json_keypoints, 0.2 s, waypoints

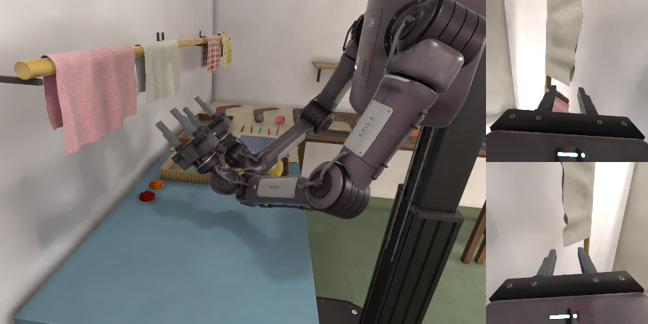R 585 -111 310, 70 -2 71, -71 2 70, 42. L 581 108 326, 70 -1 71, 71 -1 -70, 42. Base. Camera 311 809 547, 11 -91 -40, -99 -14 6
{"right": {"points": [501.1, -108.6, 224.1, 607.2, -111.0, 288.1, 563.0, -110.1, 331.4]}, "left": {"points": [496.9, 110.1, 240.5, 602.9, 108.0, 304.6, 558.7, 108.7, 347.9]}, "base": [0.0, 0.0, 0.000]}

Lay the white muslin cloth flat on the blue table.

{"right": {"points": [517.0, -107.7, 228.3, 621.4, -110.0, 295.1, 576.1, -108.8, 337.2]}, "left": {"points": [509.6, 110.1, 244.6, 614.0, 108.3, 311.4, 568.7, 109.1, 353.5]}, "base": [0.0, 0.0, 0.001]}
